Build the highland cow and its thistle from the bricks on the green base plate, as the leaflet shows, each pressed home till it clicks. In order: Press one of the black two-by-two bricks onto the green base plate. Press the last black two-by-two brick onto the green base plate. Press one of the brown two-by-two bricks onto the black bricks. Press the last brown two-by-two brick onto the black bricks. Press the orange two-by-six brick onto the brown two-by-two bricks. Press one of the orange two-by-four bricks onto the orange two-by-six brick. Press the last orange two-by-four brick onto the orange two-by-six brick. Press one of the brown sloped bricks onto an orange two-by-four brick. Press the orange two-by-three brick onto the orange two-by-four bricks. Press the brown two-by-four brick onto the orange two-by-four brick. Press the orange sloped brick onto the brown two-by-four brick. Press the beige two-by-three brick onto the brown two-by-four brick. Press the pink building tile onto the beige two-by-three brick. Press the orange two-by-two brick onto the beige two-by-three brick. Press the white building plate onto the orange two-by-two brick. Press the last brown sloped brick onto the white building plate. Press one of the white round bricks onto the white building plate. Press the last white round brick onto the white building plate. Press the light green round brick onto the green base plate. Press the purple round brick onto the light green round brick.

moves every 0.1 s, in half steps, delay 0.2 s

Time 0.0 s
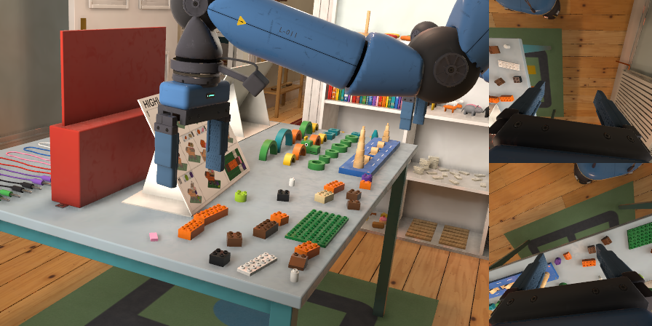C516 R614578616500600500443500418094e655526548 L484564436500600500443500418094e562519431

hold
B501499500
B504498501
B508496503
B512494504
B516492505
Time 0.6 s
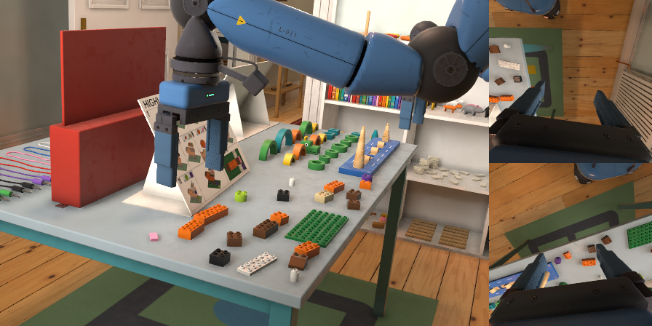C516 R613578617500600500443500418094e654526549 L483564437500600500443500418094e562519432

B520490506
B524488507
B527487507
B529486508
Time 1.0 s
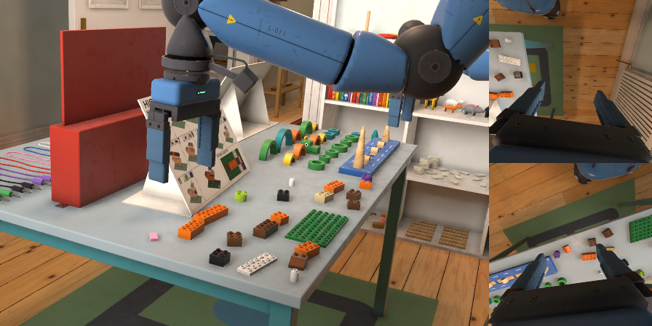C516 R606578624500600500444500417094e649526555 L479564442500600500444500417094e559519437

B530484509
B532483510
B534483510
B535483510
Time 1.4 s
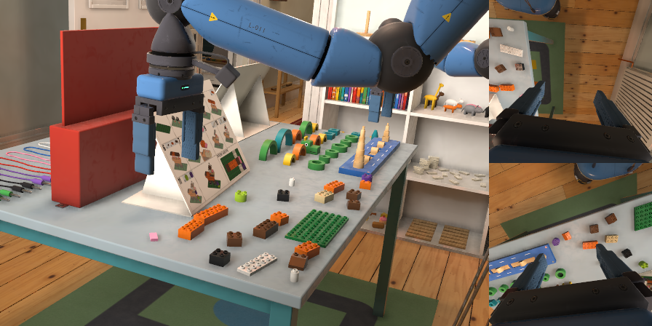C516 R595578635500600500447500415094e640526567 L473564450500600500447500415094e552519447

B535483511
B534483511
B534483510
R501498499 B533484509
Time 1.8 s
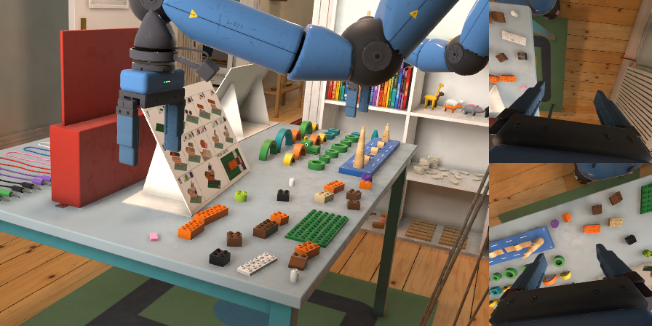C516 R581578648500600500449500414094e629526581 L465564459500600500449500414094e545519458

B531485509
B529485509
B527486508
L501498499 B524488507
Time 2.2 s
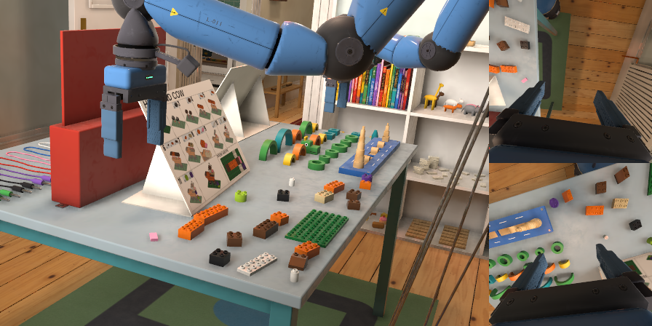C516 R568578660500600500452500412094e617526595 L457564467500600500452500412094e537519469

B520490506
B516492505
B513494504
B509495503
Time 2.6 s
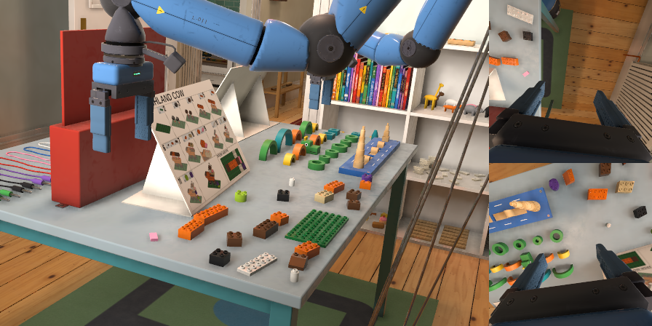C516 R558578668500600500454500411094e608526604 L452564473500600500454500411094e531519477

B505497501
hold
hold
hold
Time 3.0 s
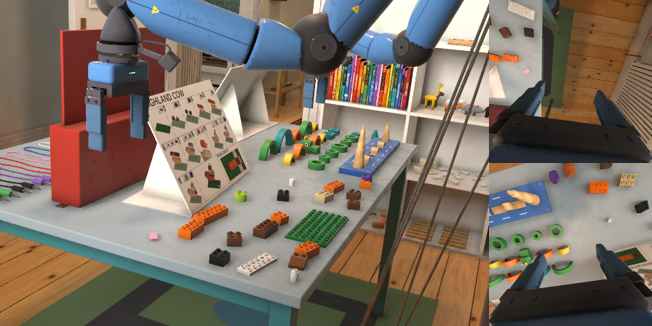C516 R555578671500600500454500411094e605526608 L450564475500600500454500411094e529519480

hold
hold
hold
R495504486500498500460
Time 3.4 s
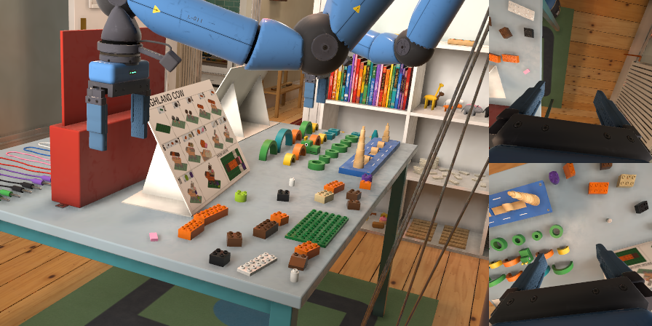C516 R556578670500600500454500411094e605526608 L450564474500600500454500411094e529519480

R489510467500496500460
R478518439500492500460
R469522415500490500466
R464528398500488500500
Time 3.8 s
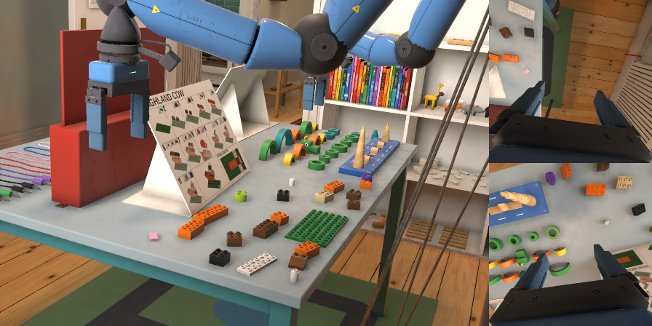C516 R554580666500600500456500410079e605527606 L450564475500600500454500411094e529519480

R461532390500486500500
R458534387499484501500
R459534389499484501500
R461534387499486501500
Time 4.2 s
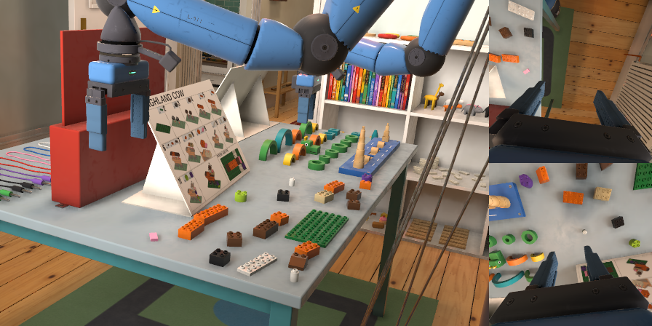C516 R546586643501600500465501406052e608530595 L450564475500600500454500411094e529519480

R459534389499486501500
R462532395500486500500
R465526407500488500500
R474520432499492501500
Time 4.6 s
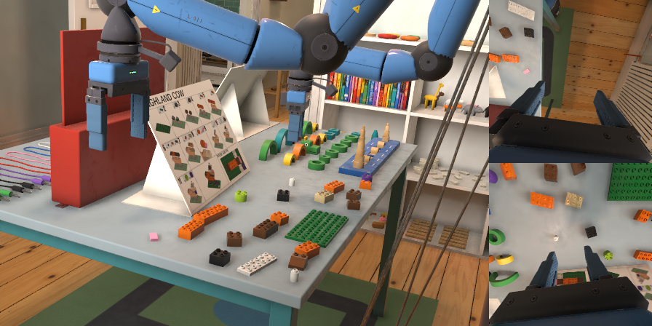C516 R537594618500600500476500403052e610531587 L450564475500600500454500411094e529519480

R483512457499494501500
R493506480
R499500496
hold
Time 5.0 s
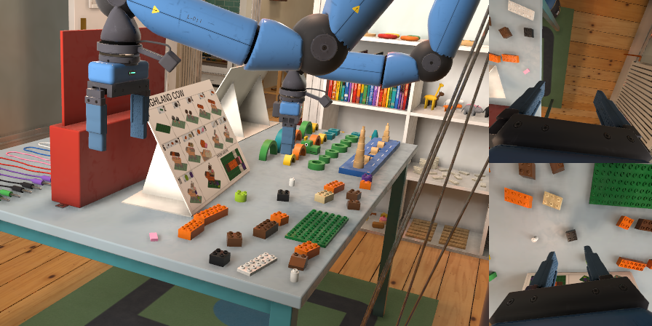C516 R532598605500600501482501402052e609531584 L450564475500600500454500411094e529519480

hold
R500500500
R499508499e499508501 L500508500e500508500
R500522500e499522501 L500522500e500524500
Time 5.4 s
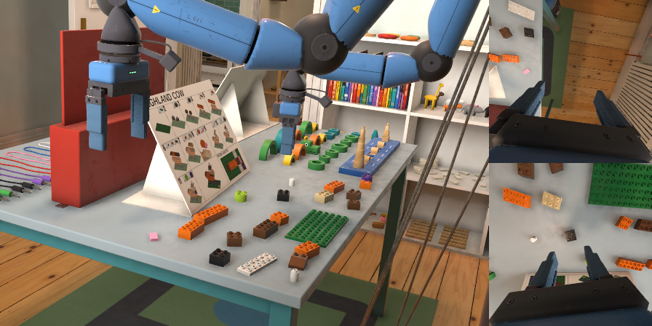C516 R532598605500600500482500402052e609531584 L450564475500600500454500411094e529519480

R500536500e500536500 L500538500e500536500
R500548500e499540501 L500548500e500542500
R500550500e499540501 L500550500e503542500
R500542500e500540500 L500542500e500540500
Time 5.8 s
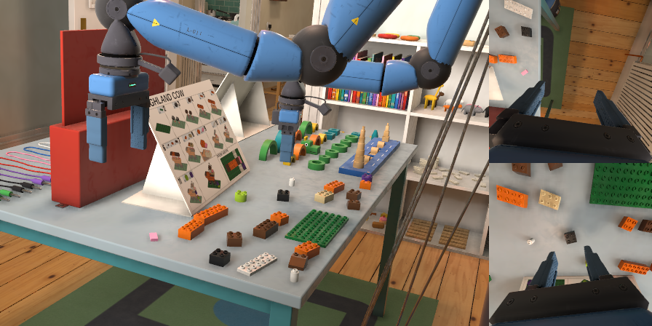C516 R532604605500600500482500402052e609536584 L450570475500600500454500411094e529523480

R500538500e500540500 L500538500e500540500
R500540500e500540500 L501538499e500540500
R500538500e500540500 L503538500e500540500
R500538500e500540500 L500538500e500540500
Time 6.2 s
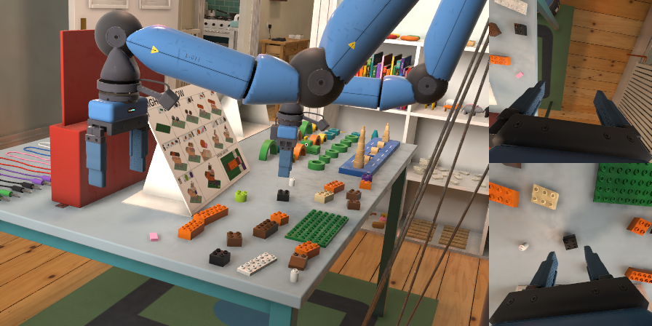C516 R532614605500600500482500402052e609545584 L450580475500600500454500411094e529532480

R500534500e500540500 L500534500e500540500
R500522500e503536500 L500522500e497534500
hold
hold
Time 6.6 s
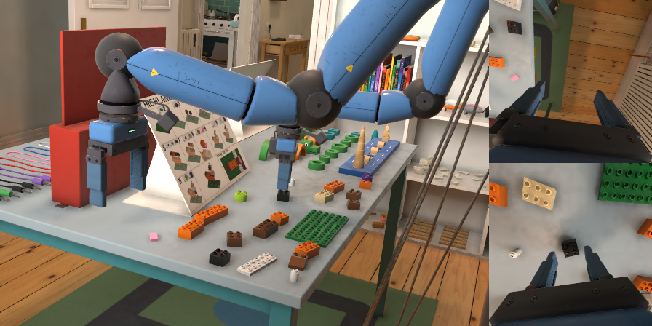C516 R532622605500600500482500402052e609553584 L450588475500600500454500411094e529541480

hold
hold
hold
R501518499500496500500
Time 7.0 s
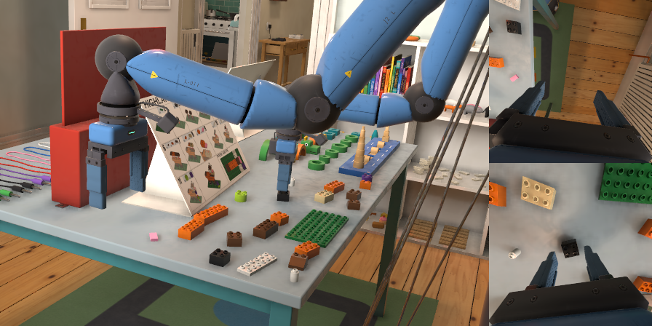C516 R532622605500600500482500402052e609556584 L450588475500600500454500411094e529543480

R501532499499494499500
R501532499497492500500
R501524499499492501500
R503514500
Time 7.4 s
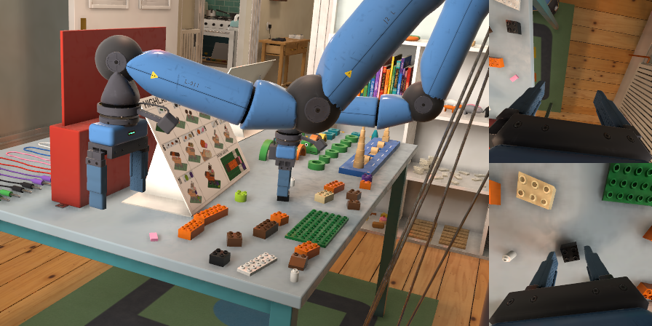C516 R532627605501600500485500401052e608556584 L450588475500600500454500411094e529543480

hold
R500500500
R500500500500500500460
R500500500500500500460
R500500500500500500460
hold
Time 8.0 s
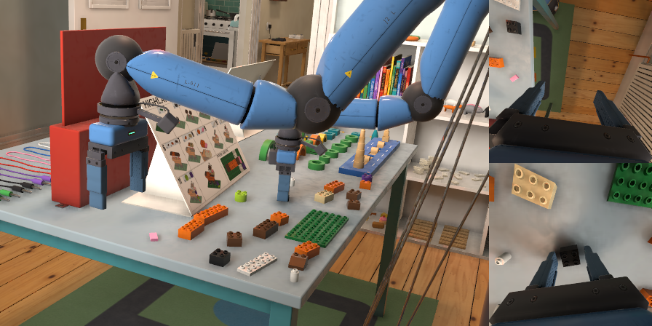C516 R532629605500600499488499401052e608556585 L450588475500600500454500411094e529543480

R501500499500500500460
R501500499500500500468
hold
hold
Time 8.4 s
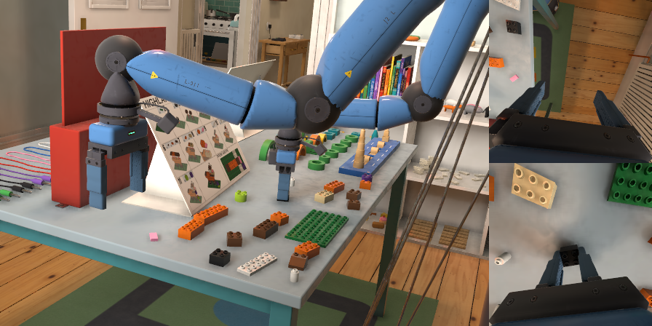C516 R532629605500600499488499401031e608556585 L450588475500600500454500411094e529543480

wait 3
R501482501 L512504508500500500460
R502464496 L527512518500500500460
R506450471500506500500 L548520535500500500460
R512444438500512500500 L564528547500498500500
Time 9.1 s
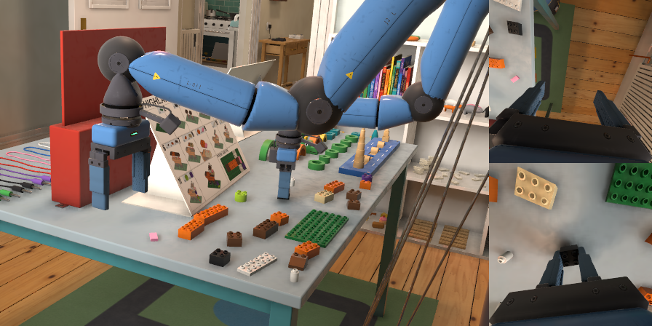C516 R532627605500600499488499401031e608556584 L452589476500600500454500411094e530544480

R521456406500516500500 L579536558500498500470
R526472385500516500500 L589540563500498500500
R527482377499516499500 L590542564
R525488375499518499500 L588544566
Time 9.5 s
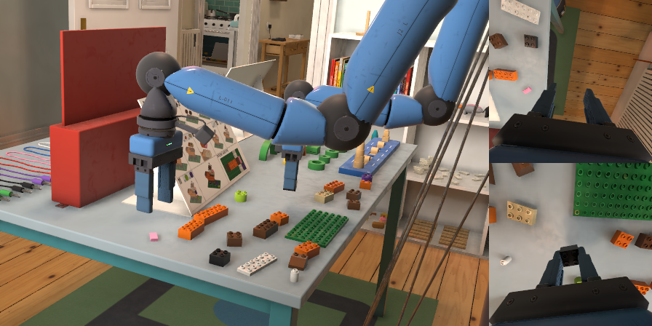C516 R536617589500600500479500402031e614557581 L467596487500600500455500411051e543551484

R525494375499518499500 L584552564501498499500
R525504378497518500500 L579560558
R523526394497516500500 L563568546
R519544416497514500500 L544572531500498500500
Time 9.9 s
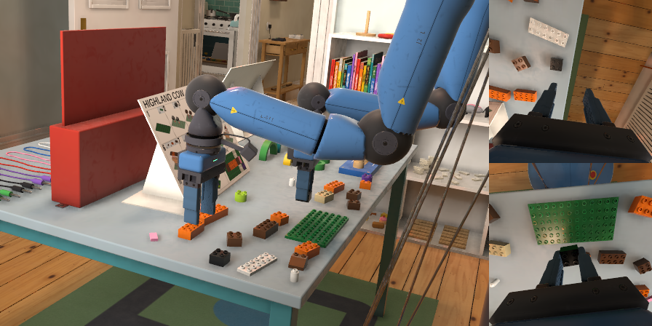C516 R541614562500600501466501406031e619557578 L486607501500600500456500410051e562556486

R510548451497510500500 L523560517
R502542482499506501500 L507540505
R500524497 L499520501
hold
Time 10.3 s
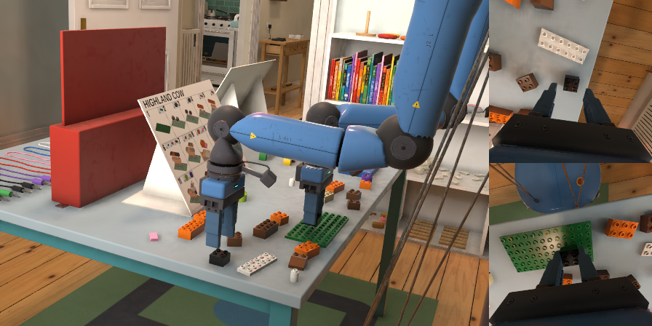C516 R544623547500600500458500409031e619557576 L494621507500600499457499410051e570557486

R500500500
L501498499
hold
hold
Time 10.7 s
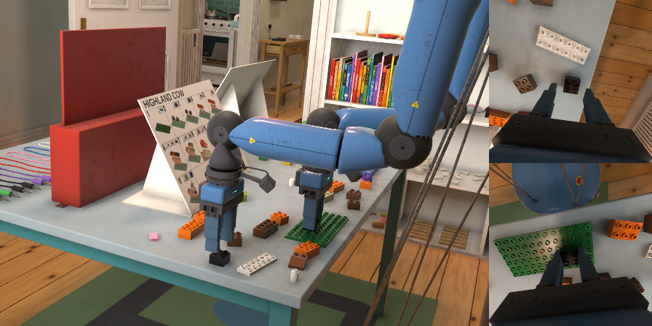C516 R544625547499600500457499409031e619557576 L494622507500600500457500410051e570557486

R501504499 L501516499
R503508500501500499500 L503532497
R503508500 L503532497
R501506499 L501524499503498500500
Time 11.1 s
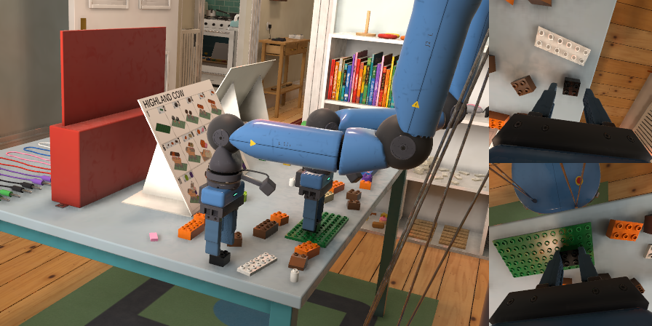C516 R544626547500600500457500409031e619557576 L494625507500600500457500410051e570557486

R501506499 L501514499
R501508501
R501512501
R501516501
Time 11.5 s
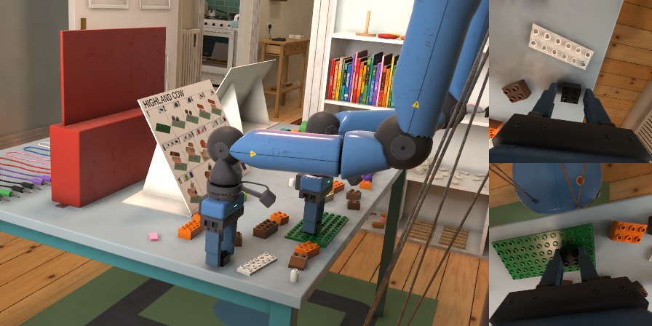C516 R545627547500600500457500410031e619557576 L494629506500600501458501409051e570557486

R500514500
hold
R501512501
hold
hold
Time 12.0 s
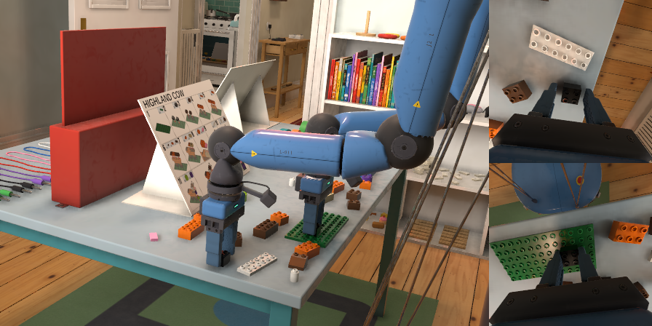C516 R545628547500600500457500409031e618557576 L495629506500600501458501409051e570557486

hold
L497500500
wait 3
R500506500499500499508 L499500501500500500460
R500500500499500499518 L499500501500500500460
L499500501500500500460
R500498500500500500500
